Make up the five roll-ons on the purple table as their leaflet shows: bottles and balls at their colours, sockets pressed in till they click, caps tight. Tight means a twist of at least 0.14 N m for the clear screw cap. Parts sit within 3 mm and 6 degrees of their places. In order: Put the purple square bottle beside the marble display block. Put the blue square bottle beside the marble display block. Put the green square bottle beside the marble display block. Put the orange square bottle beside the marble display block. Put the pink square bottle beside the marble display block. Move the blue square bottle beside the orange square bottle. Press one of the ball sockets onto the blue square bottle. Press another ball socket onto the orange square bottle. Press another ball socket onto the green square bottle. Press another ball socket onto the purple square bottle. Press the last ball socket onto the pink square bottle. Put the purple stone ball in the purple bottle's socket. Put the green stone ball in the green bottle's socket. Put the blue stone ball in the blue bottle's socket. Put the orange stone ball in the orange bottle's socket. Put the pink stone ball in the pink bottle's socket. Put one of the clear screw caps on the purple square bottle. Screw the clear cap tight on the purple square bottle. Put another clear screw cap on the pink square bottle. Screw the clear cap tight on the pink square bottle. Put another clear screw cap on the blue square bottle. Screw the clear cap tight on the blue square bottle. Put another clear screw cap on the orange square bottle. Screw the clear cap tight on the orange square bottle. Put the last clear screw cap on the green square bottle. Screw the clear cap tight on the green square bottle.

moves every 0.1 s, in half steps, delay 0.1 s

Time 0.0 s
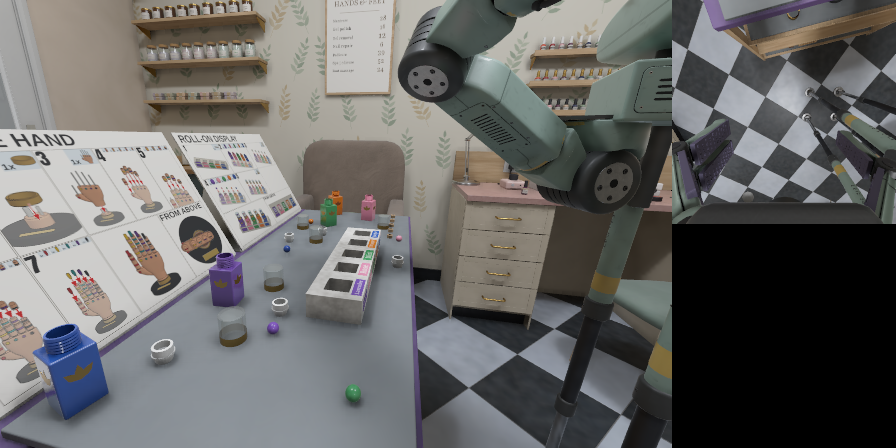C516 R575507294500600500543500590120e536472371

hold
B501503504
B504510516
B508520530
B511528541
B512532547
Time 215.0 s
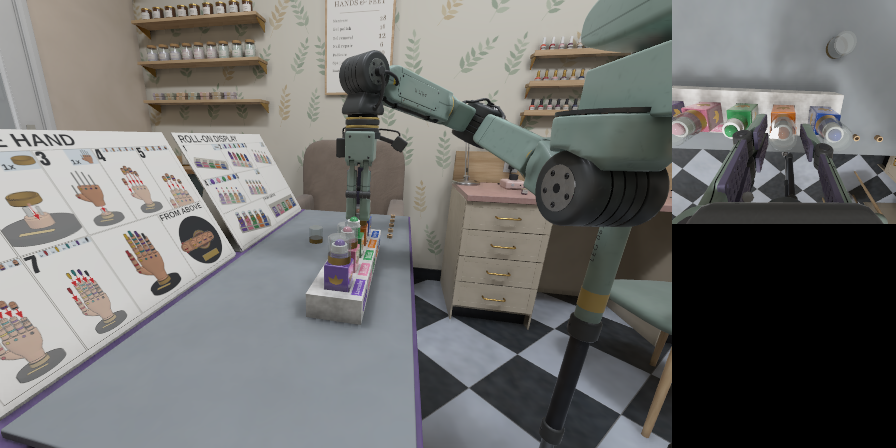C516 R512534398500600500509500600041e586493446

R501500499500534500462
R501500499500580500500
R500500500501600499500e521448487
R500500500500604500500
R500500500500604500500e512470490
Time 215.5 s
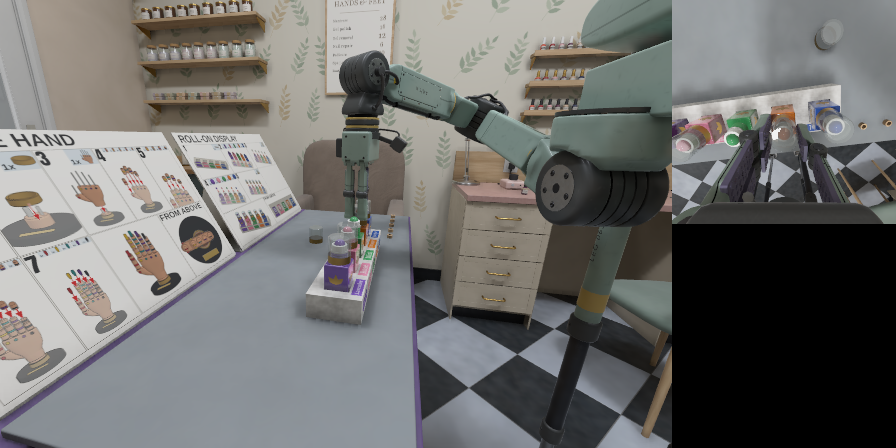C516 R512534398500600500544500590031e588487444

R500500500500600500500e505486494
R500500500500602500500e503498500
R500500500501604501500e504496498
R500500500501600501500e500506503
R500500500500604500500e501502501
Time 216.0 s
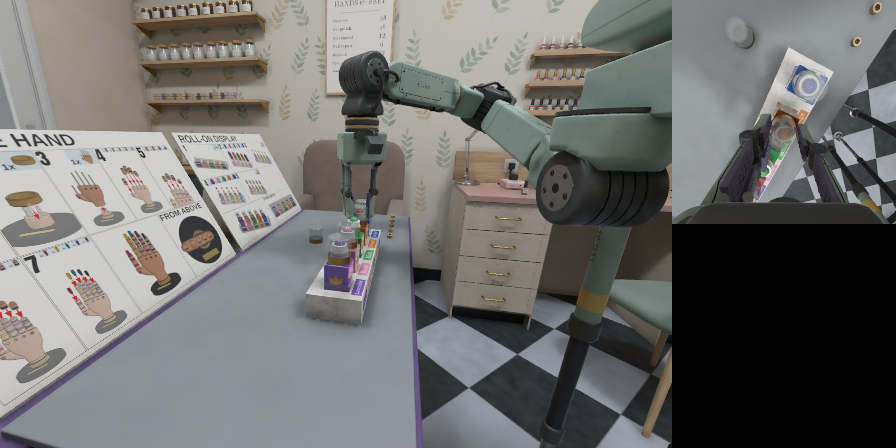C516 R512534398500600500600500503031e590483442

R499500501499602501500e501502501
R499500501501604501500e504494498
R499500501501604501500e501496499
R499500499501604501500e499504501
R500500500501602501500e500500500
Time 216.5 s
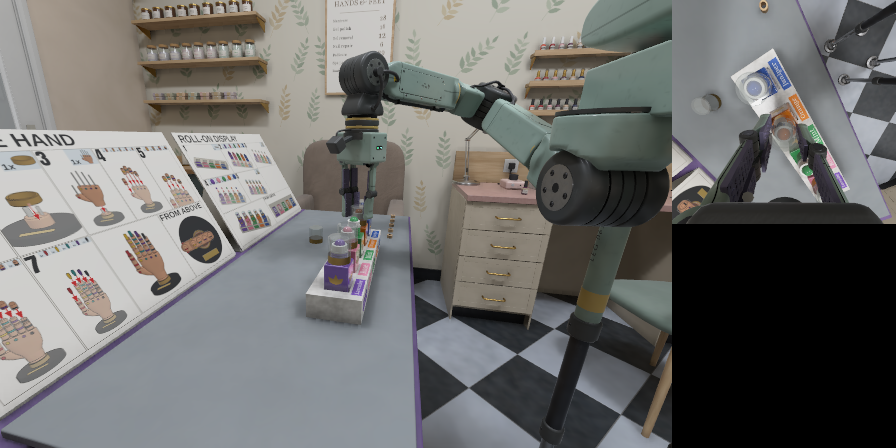C516 R512534398500600500566499425031e590482442

R500500500501600501500e499506501
R499500501500602500500e503494497
R499500501500604500500e501496499
R500500500501602501500e500500500
R500500500503604500500e499502501
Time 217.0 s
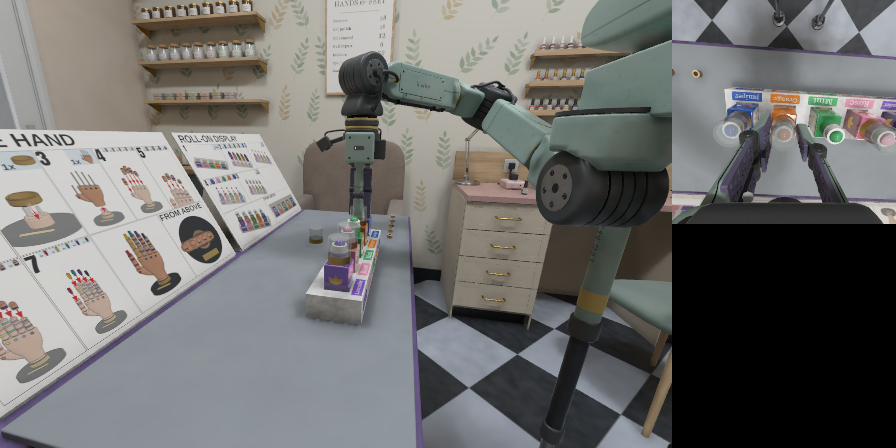C516 R512535398500600499475499403031e590482442

R499500501501604499500e496504502
R500500503500602500500e501496499
R501500501500602500500e503494497
R501500501501604499500e501492496
R500500500501602499500e496504502
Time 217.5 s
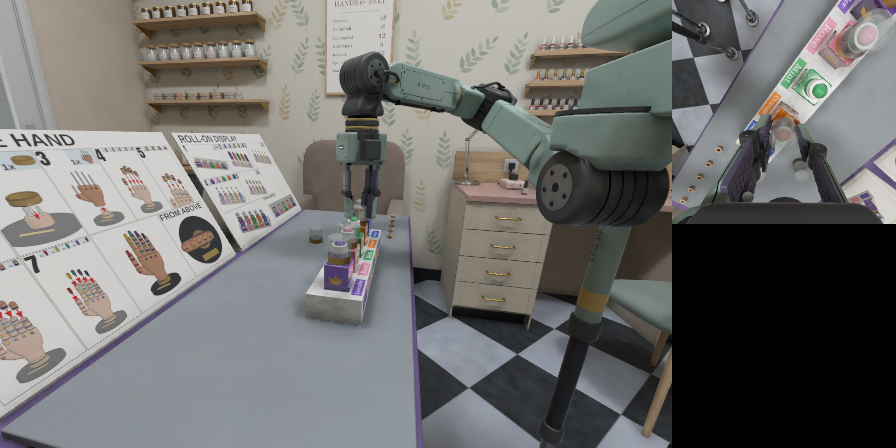C516 R511535398500600499403499477031e590482442

R500500500501602499500e500492497
R501500501500604500500
R501500501500598500500e507484493
R500500500500562500500e499508504
R499500501500524500500
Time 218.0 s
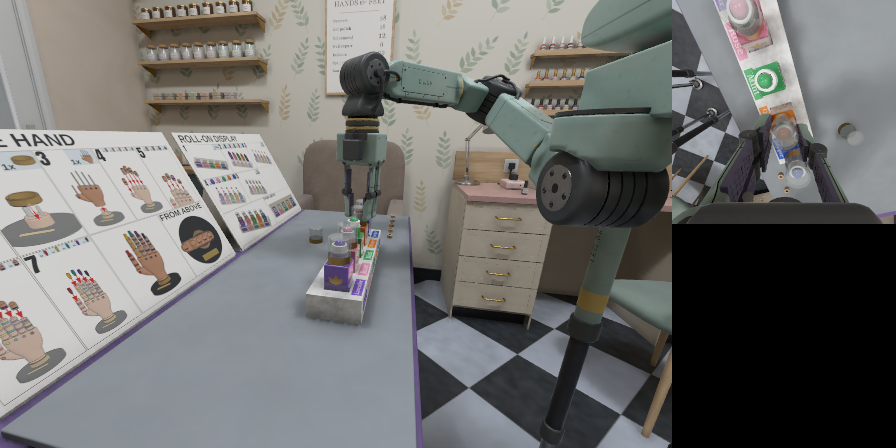C516 R512535398500600500421500561032e591480441

hold
hold
R501500501500500500510
hold
R500500500
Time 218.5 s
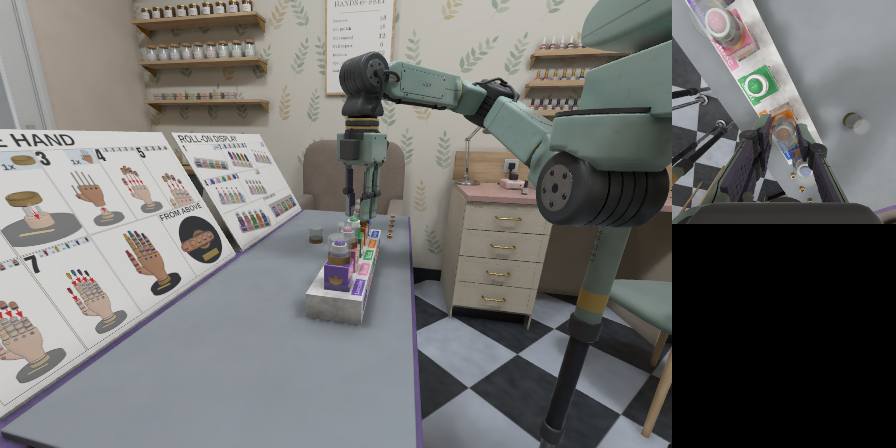C516 R512535398500600500424500565035e591480442

hold
R500496500500500500506
R500478500
R497458503500494500500
R488448513500460500500
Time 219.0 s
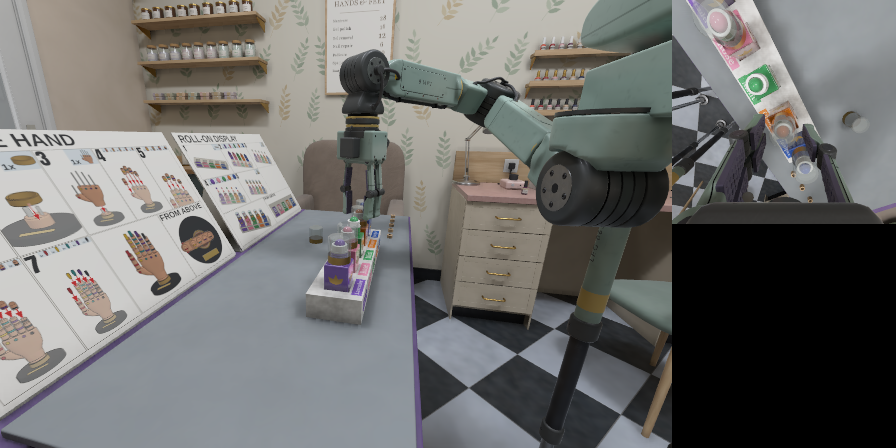C516 R512533399500600500424500565047e591480441

R477448525500426500500e469524509
R471466533500406500500e462540514
R468484536500396500500e464540512
R470500535501396499500e476520505
R470506535501394501500e484504499
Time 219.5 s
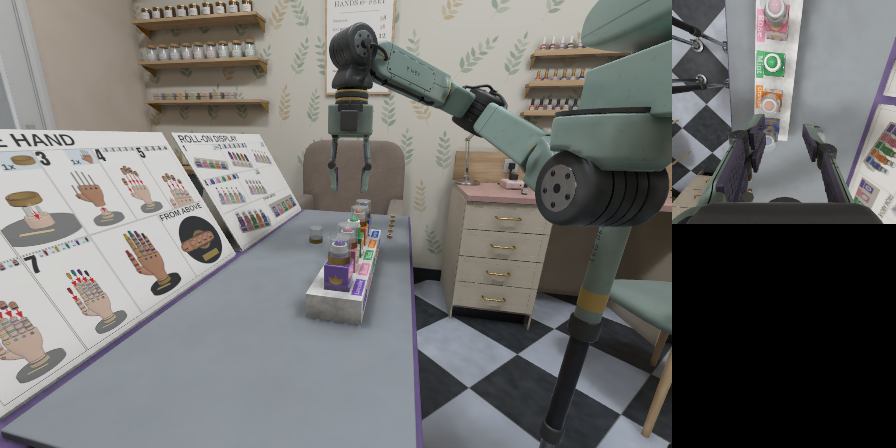C516 R506522405500600499400500503047e584485443

R468512536501394501500e486508500
R468518536501396501500e486508500
R468524536501398501500e484512502
R468526533500396500500e487510502
R470532535500396500500e484514502
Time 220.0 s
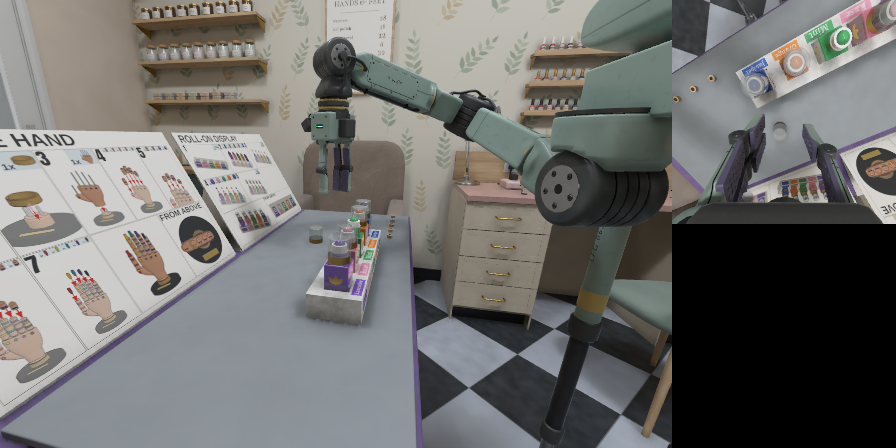C516 R497526415500600500444500417047e580488443

R470540535501396501500e485524505
R470556535500400503500e489518503
R473566532500408500500
R482562522501436501500
R492550509500468503500
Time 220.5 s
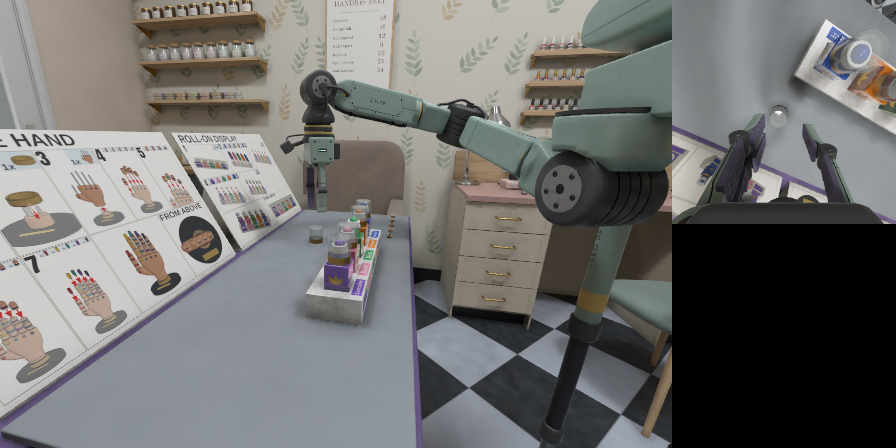C516 R489539425501600500536500407047e575494444

R499526501
R500508500500498500500
hold
hold
R500518500
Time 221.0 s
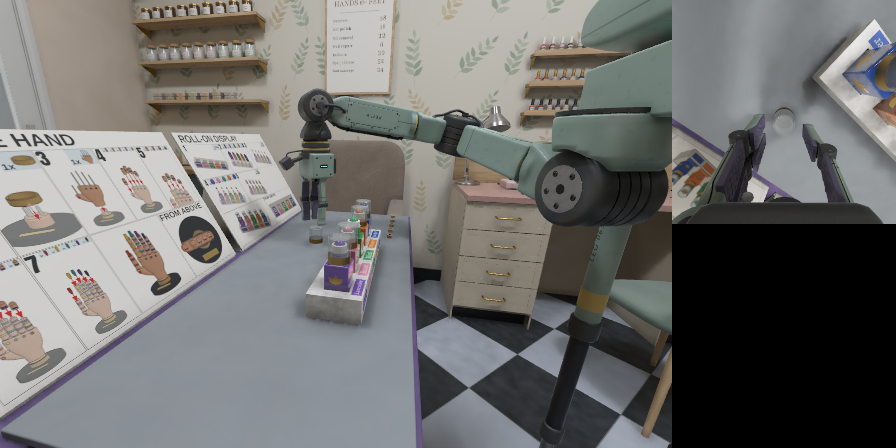C516 R488546426500600500549500413047e575498445

R500536500
R500540500
R500532500
R500516500
R500506500
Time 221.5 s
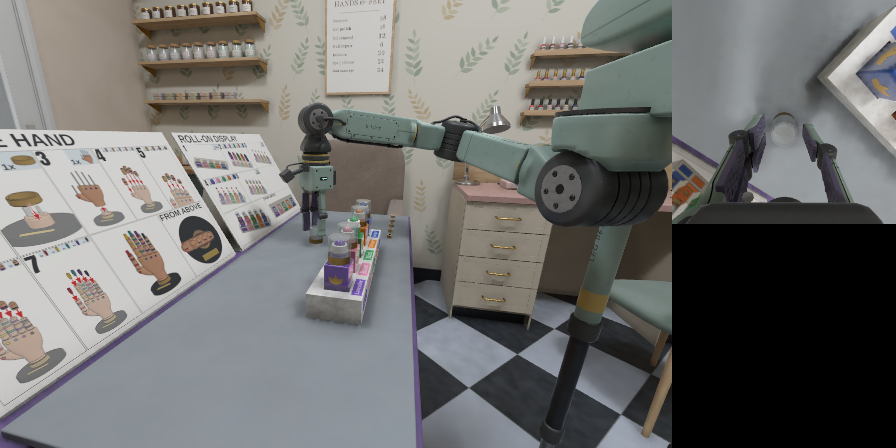C516 R488553426500600500549500413047e575502446

hold
R500500500500500500460
R500500500500500500460
R500500500500500500460
R500500500500500500460
R500500500500500500463
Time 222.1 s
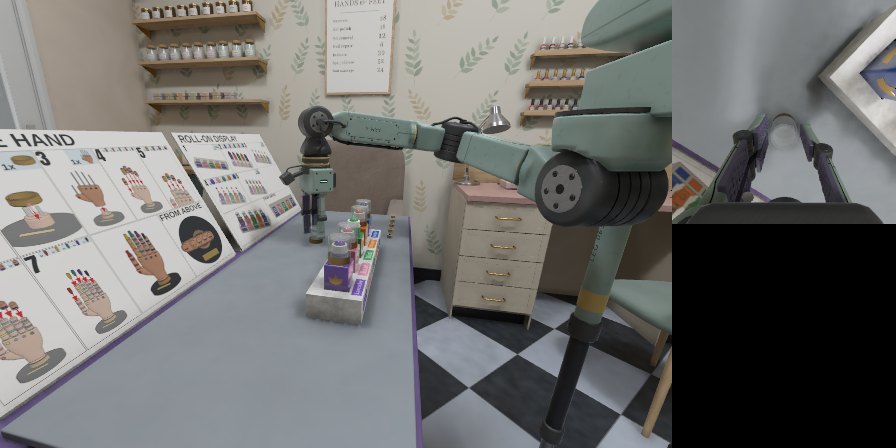C516 R488554426500600500549500413037e575502446

hold
hold
hold
hold
hold
R500480500500498500500
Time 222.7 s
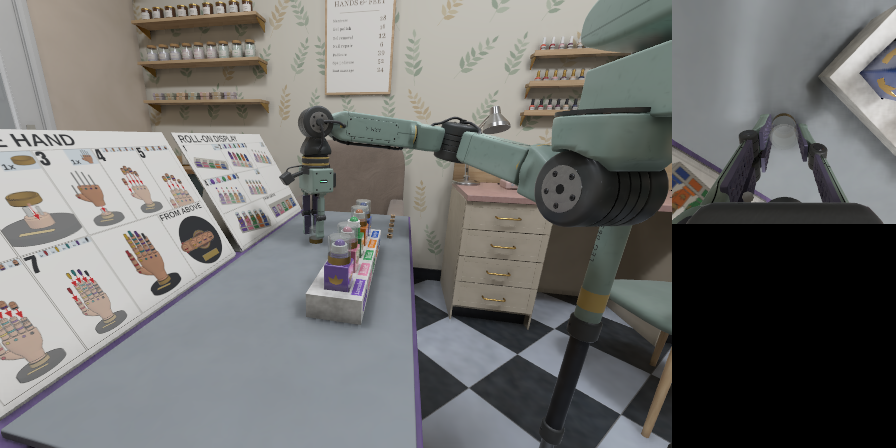C516 R488554426500600500549500413031e575502446

R503456497500492500500
R507432484500472500500
R512418473500446500500
R519422460500422500500e504446487
R523434453500406500500e505454489
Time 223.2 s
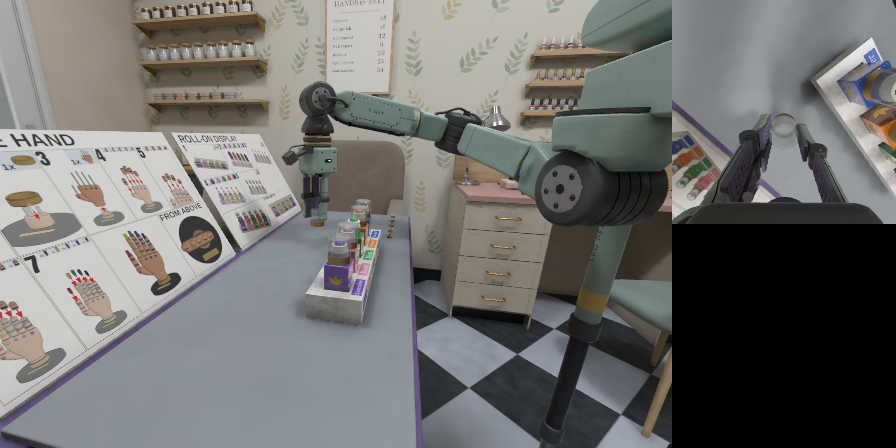C516 R489540423500600500567500426031e575496445

R524444448500398500500
R524456451499398499500e501476493
R524462451500398497500e500476492
R524466451501400499500e494496497
R523472450500398500500e497488494
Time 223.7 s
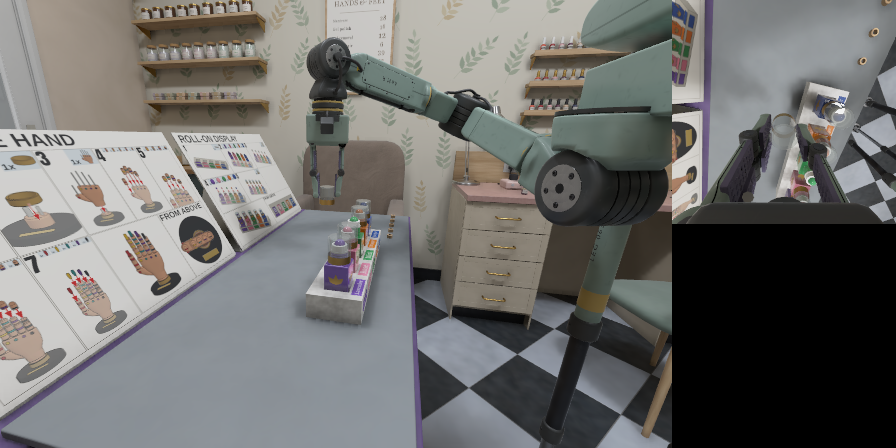C516 R497524408500600500598500521031e576487442

R523476450499400499500e496488496
R524478448499400499500e494488495
R523484450499400499500e493492496
R523488450500398500500e487500496
R524494451500398500500e490498496
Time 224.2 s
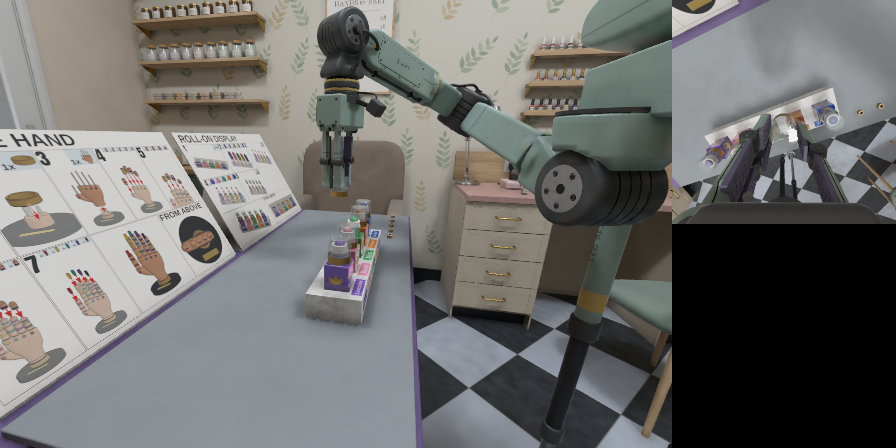C516 R503518394500600500539500592031e575485441

R524504451499400499500e482510499
R521512454499408499500e472530504
R513526469500436500500e477530503
R507532484500468500500e497512503
R503522494e504500501
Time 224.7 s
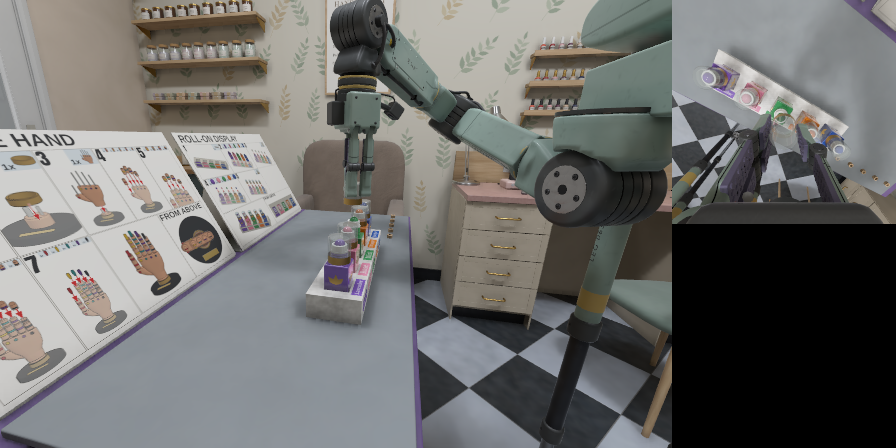C516 R508522383500600500464500593031e571489442

R500508500500498500500
R500500500
hold
hold
hold
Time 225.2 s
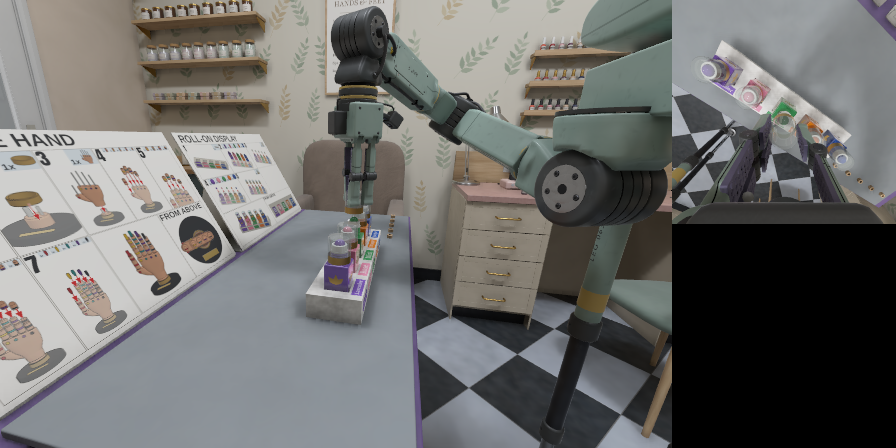C516 R508524383500600500461500592031e571489442

R501514501
R501528501
R500532500
R500528500
R500524500
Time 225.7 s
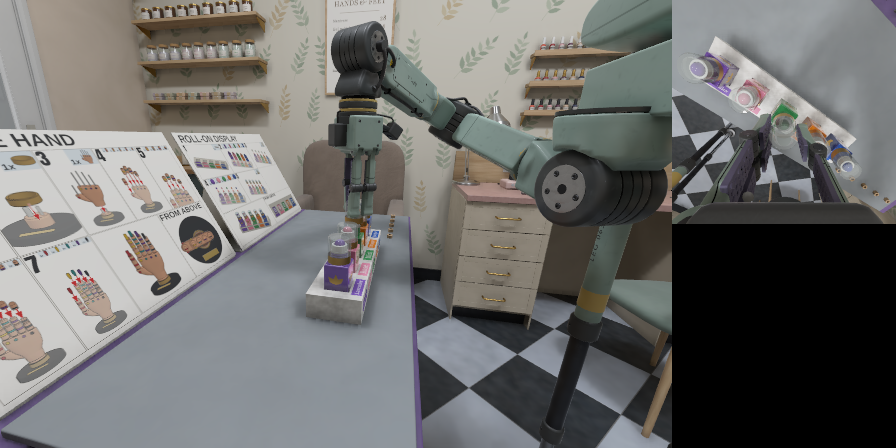C516 R508530383500600500461500592031e571492443

R500520500500508500500
R500512500500544500500
R500504500500584500500e521460492
R500502500500600500500
R500502500500604500500
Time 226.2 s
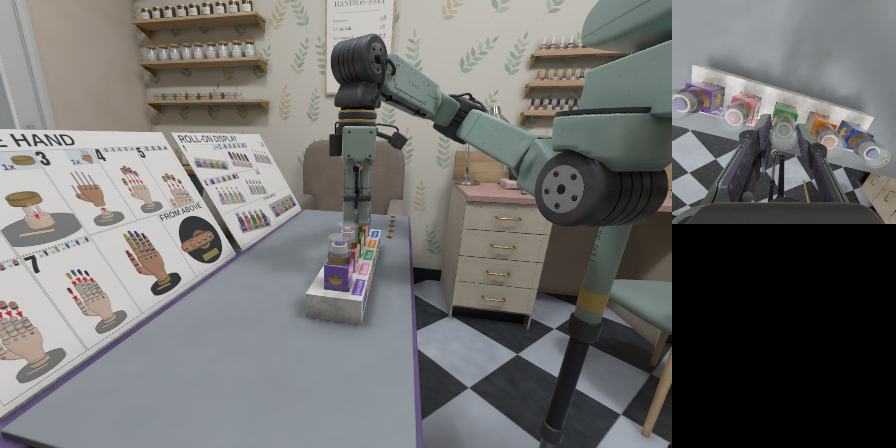C516 R508532383500600500504500600031e574489442

R500502500500604500500e518466492
R500502500500602500500e510482495
R500502500500606500500e501500501
R500502500500606500500e501500501
R500502500500604500500e500500500
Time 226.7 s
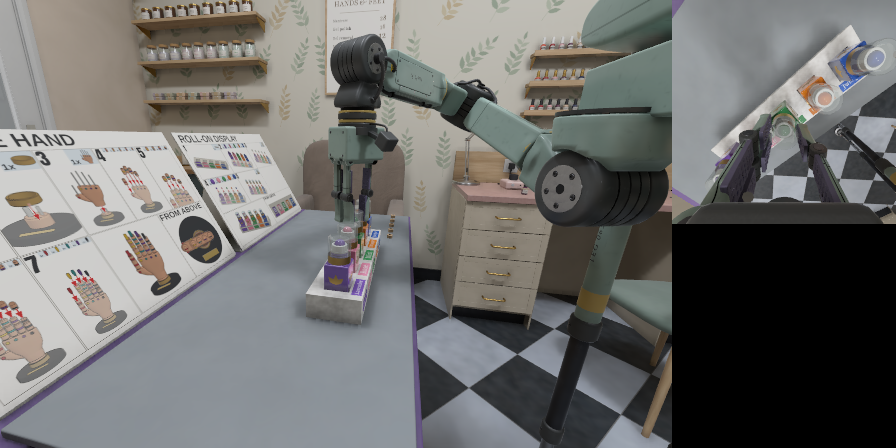C516 R508533383500600500586500551031e577482440

R500502500500606500500e499504501
R500502500500606500500e501498499
R500502500500604500500e500502500
R500502500500604500500e500500500
R500502500500606500500e499502501
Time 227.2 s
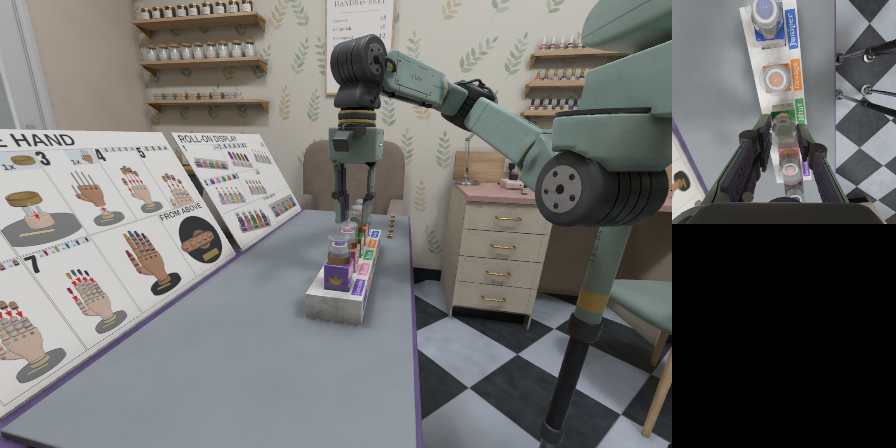C516 R508533383500600500589500455031e577481440

R500502500500604500500e494512503
R500502500500604500500e499506501
R500502500500604500500e500502500
R500502500500606500500e503492497
R500502500500606500500e501494499
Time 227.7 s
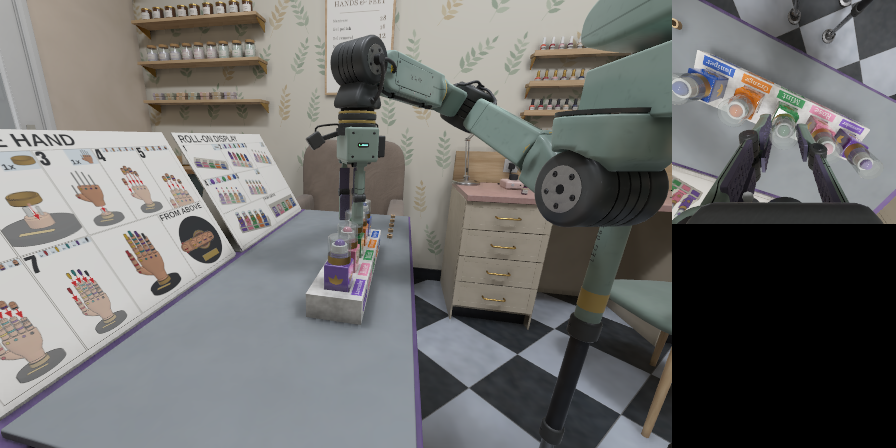C516 R508533383500600500511500401031e577482441

R500502500500606500500e494510503
R500502500500606500500e496508502
R500502500500604500500e499502499
R500502500500604500500e497502500
R500502500500604500500e501496499
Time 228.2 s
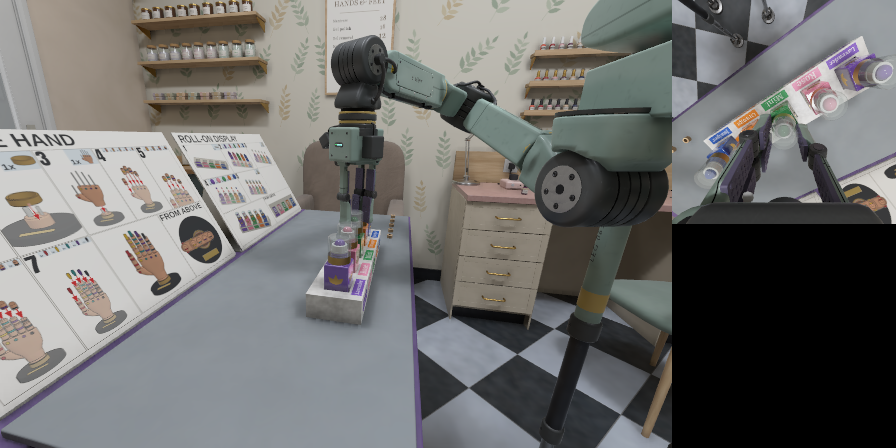C516 R508533383500600500422500438031e577482441

R500502500500604500500e501494499
R500502500500606500500e504490496
R500502500499606499500e510480493
R500502500500596500500e506490497
R500502500500562500500
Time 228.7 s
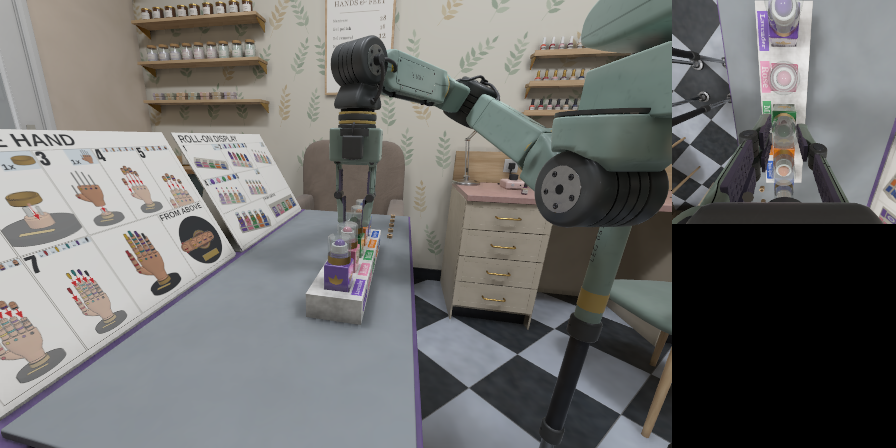C516 R508533383500600500405500531031e578480440

hold
hold
R500502500500500500500
hold
R499502501500492500510
R500502500500454500500e489530512
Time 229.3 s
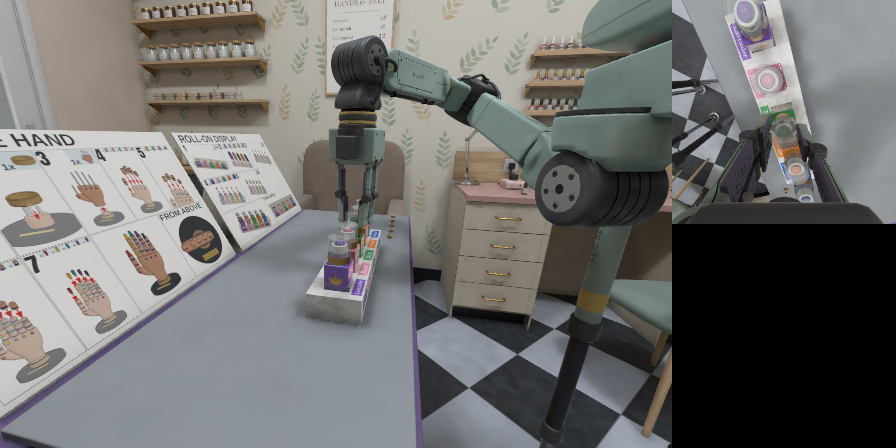C516 R508533383500600500411500546032e578479440

R500502500500412500500
R499502499500392500500
R499500499500392500500
R500500500501392499500e487522505
R500500500501392499500e499496499
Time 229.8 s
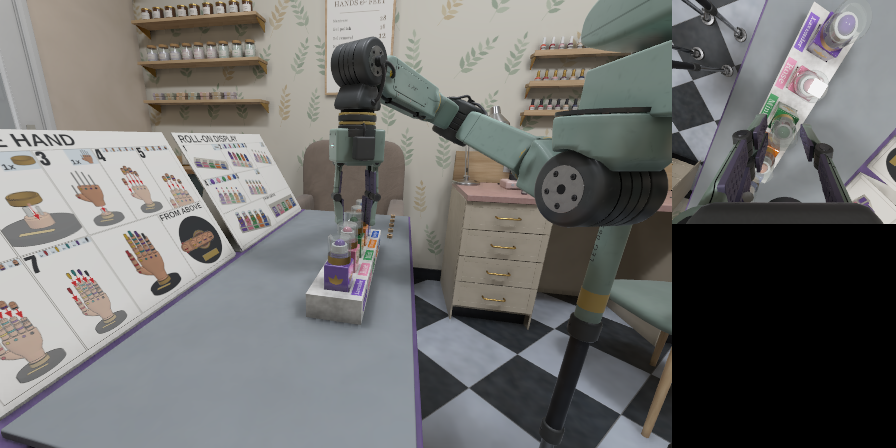C516 R508533383500600500407500464041e573490443

R500500500500392500500e499504501
R500500500500390500500e499504501
R500500500500392500500e499506501
R501500499500390500500e503496500
R500500500500392500500e501500501
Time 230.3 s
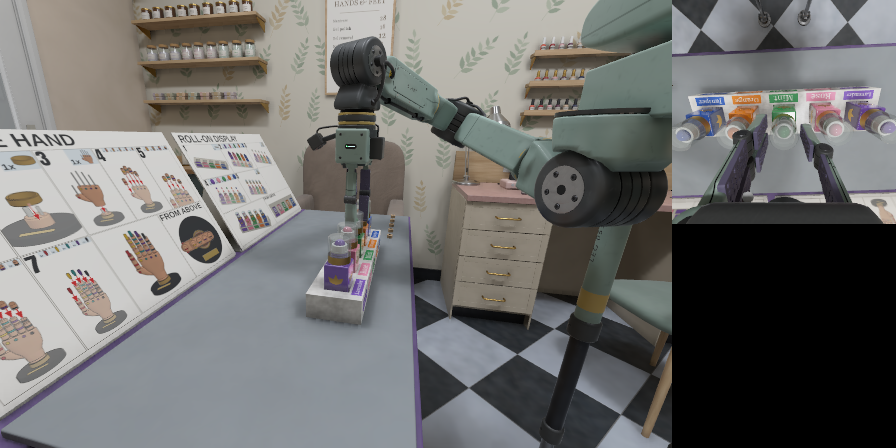C516 R508533383500600500484500401041e573491443

R500500500500392500500e501500501
R500500500500392500500e503496500
R500500500500392500500e500500500
R500500500500390500500e503496500
R500500500500390500500e500500500
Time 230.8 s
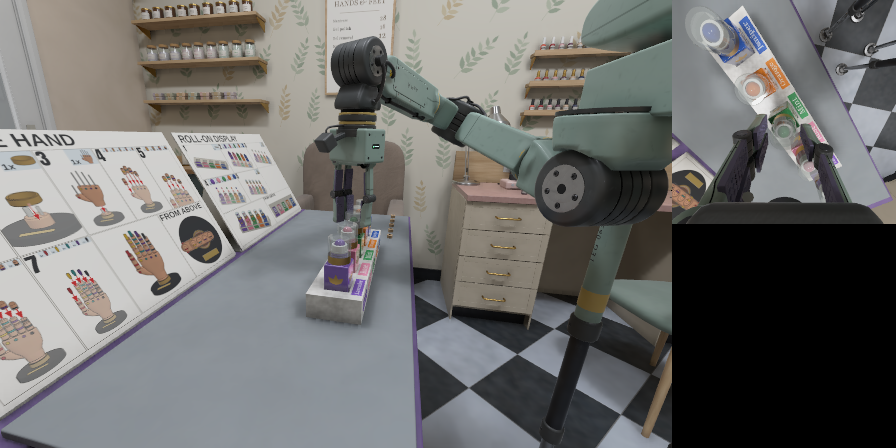C516 R508533383500600500583500444041e573490443

R501500501500390500500e501498499
R500500500500390500500e503498500
R500500500500390500500e497504500
R500500500500392500500e497504500
R500500500500392500500e497506500
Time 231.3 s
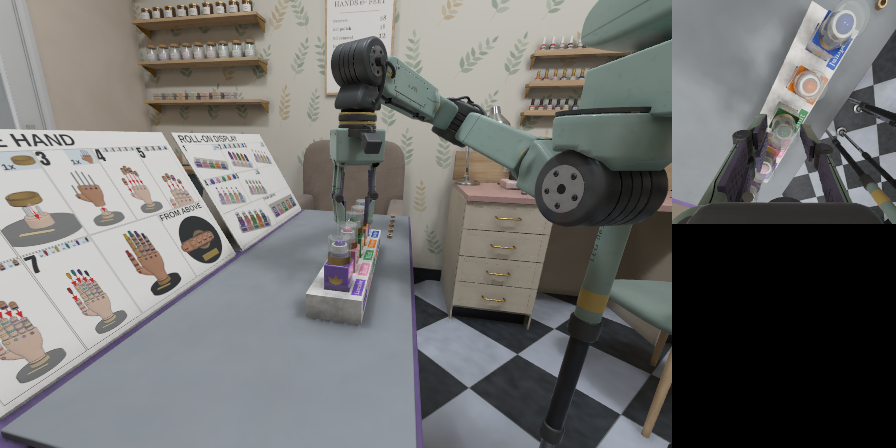C516 R508533383500600500594500534041e573491443

R500500500500392500500e501496499
R500500500500390500500e500498500
R500500500500392500500e500498500
R500502500500392500500e501496499
R499500501500398500460e499500499
